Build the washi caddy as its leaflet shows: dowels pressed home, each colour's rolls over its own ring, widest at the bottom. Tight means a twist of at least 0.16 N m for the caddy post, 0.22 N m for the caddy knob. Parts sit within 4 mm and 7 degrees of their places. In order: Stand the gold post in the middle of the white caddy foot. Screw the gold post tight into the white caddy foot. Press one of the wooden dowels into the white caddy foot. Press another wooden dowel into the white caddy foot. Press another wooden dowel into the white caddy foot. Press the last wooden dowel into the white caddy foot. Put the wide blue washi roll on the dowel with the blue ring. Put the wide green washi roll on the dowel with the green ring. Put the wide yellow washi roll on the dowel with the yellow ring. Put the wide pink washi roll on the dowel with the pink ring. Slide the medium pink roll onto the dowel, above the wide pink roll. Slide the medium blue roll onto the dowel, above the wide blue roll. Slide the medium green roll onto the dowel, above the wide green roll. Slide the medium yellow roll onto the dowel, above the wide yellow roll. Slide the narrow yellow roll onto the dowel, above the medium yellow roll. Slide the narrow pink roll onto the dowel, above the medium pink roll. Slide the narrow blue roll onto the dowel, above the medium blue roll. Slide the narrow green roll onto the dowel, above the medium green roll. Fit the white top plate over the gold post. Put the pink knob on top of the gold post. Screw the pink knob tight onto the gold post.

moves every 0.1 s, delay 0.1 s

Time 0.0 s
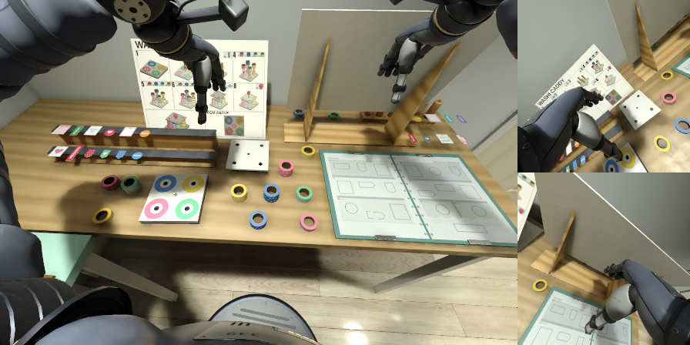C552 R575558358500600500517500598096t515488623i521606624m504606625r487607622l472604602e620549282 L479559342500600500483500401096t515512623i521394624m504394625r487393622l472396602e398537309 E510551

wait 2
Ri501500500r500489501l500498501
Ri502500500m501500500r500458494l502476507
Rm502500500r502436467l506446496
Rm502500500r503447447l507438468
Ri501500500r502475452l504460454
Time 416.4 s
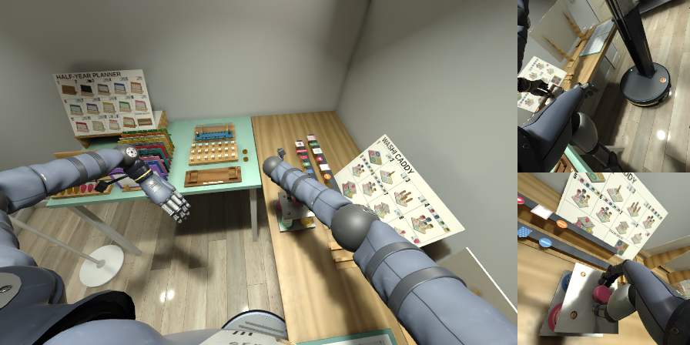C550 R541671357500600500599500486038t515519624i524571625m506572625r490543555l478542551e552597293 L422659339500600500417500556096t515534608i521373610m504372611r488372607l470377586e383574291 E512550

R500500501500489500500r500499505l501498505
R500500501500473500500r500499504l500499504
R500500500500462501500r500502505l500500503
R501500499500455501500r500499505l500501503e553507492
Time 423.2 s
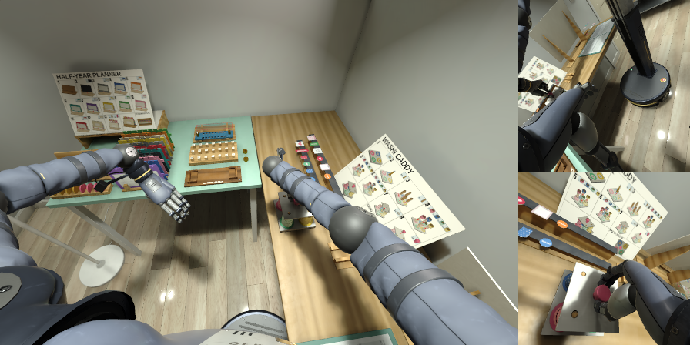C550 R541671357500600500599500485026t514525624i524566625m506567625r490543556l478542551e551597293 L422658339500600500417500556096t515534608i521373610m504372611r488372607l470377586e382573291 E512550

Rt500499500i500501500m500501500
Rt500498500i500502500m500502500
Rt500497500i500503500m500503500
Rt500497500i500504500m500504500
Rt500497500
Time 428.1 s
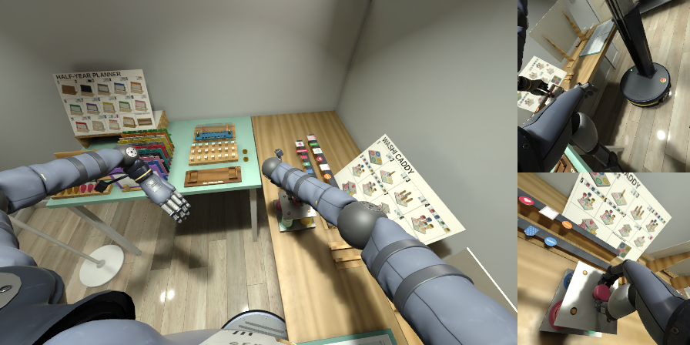C550 R541671357500600500600500492026t513527624i524567625m506568625r490543556l478542551e555596294 L422659339500600500417500556096t515534608i521373610m504372611r488372607l470377586e382574290 E512550

hold
hold
R501499499500500500500
hold
hold
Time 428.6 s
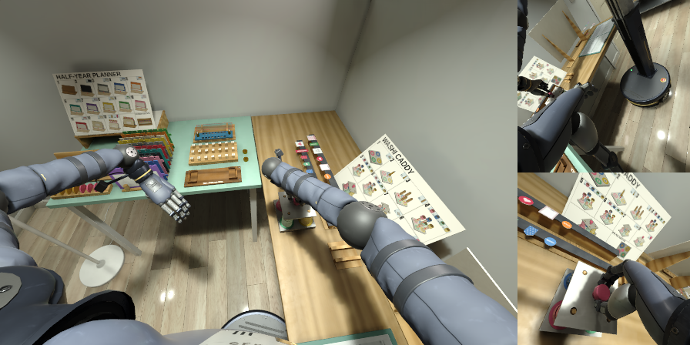C550 R541671356500600500600500491026t513527624i524567625m506568625r490543556l478542551e555595294 L422659339500600500417500556096t515534608i521373610m504372611r488372607l470377586e383574290 E512550

hold
Rt504516495i499493498m500492497
R502500499t501503500i500499500m500499500
Rt500499500i500501500m500501500
R502500499t500498500i500503500m500503500
Rt500498500i500504500m500504500
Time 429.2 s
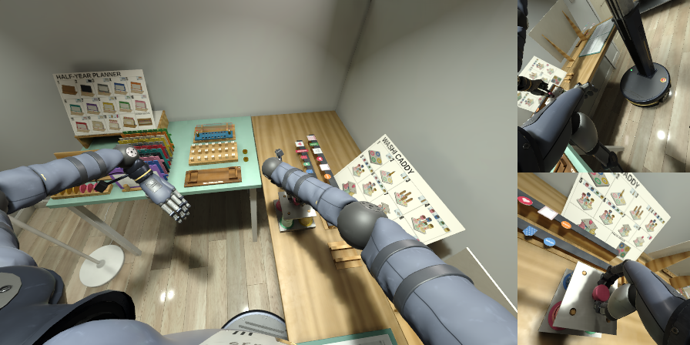C550 R541671357500600500600500491029t513524624i524568625m506568626r490543556l478542551e555596294 L422659339500600500417500556096t515534608i521373610m504372611r488372607l470377586e383574291 E512550

Rt500496500i500505500m500505500r500499501l500499501
Rt501497500i500503500m500503500r500499502l500500503
Rr500498506l500499503
Rt501500500r500499504l501498506
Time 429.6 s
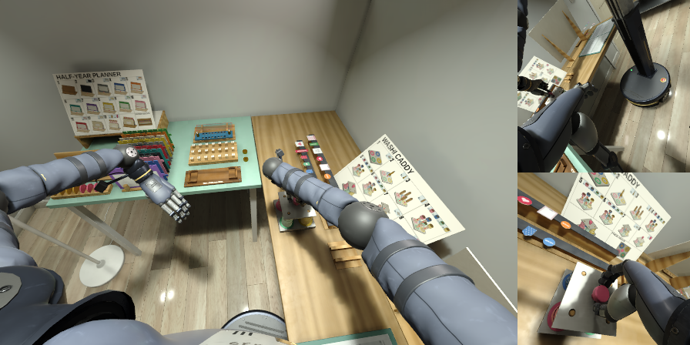C550 R541671356500600500600500492038t514520624i524573625m506573626r490542558l478541553e555596294 L422659339500600500417500556096t515534608i521373610m504372611r488372607l470377586e382574291 E512550

Rt501501500r500499507
R500499500500493500500r500499505l500500503
R501499500500476500500l500500502
R502500500500462500500l500500502
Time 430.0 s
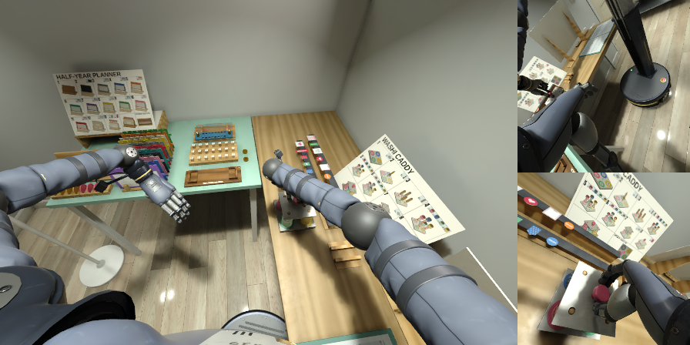C550 R541671357500600500600500501037t515521624i524573625m506573626r490540565l478540558e557596294 L422659339500600500417500556096t515534608i521373610m504372611r488372607l470377586e383574291 E512550

R502500499500456501500r500500501l500500501e551500494
R501500499500454501500l500500501
R500500499500454500500
R499500500500453500500e543486493
